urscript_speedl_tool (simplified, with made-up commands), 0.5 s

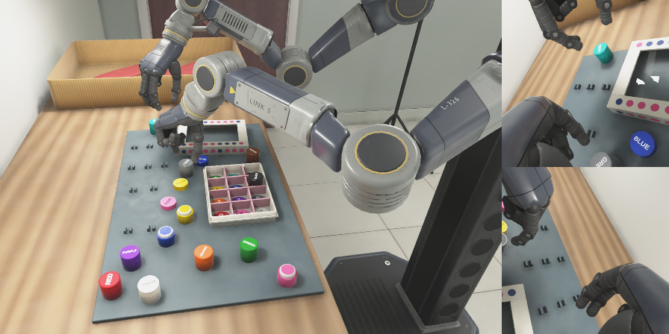R -195 403 845, 0 100 0, -65 0 -76, 40, tips 15 19 124, 24 74 125, 6 74 125, -9 40 66, -21 39 59. L -129 446 687, 0 100 0, 81 0 -58, 24, tips 15 -20 124, 16 -74 125, 6 -43 74, -10 -40 66, -22 -39 59. Base. Camera 513, 1 57 82, 100 -3 0

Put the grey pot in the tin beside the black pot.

right: speedl(in_tool([0.000, 0.000, 0.000, 0.00, 0.00, 0.00]), a=5)
right: rq_move(150)
right: set_thumb([0.000, 0.000, 0.000])
right: set_index([0.000, 0.000, 0.000])
right: set_middle([0.000, 0.000, 0.000])
right: set_ring([0.000, 0.000, 0.000])
right: set_little([0.000, 0.000, 0.000])
left: speedl(in_tool([0.001, 0.000, 0.042, 0.00, 0.00, -0.02]), a=5)
left: rq_move(206)
left: set_thumb([0.000, -0.009, 0.000])
left: set_index([-0.002, 0.008, 0.000])
left: set_middle([0.000, 0.000, 0.000])
left: set_ring([0.000, 0.000, 0.000])
left: set_little([0.000, 0.000, 0.000])
set_base([0.000, 0.000, 0.000])
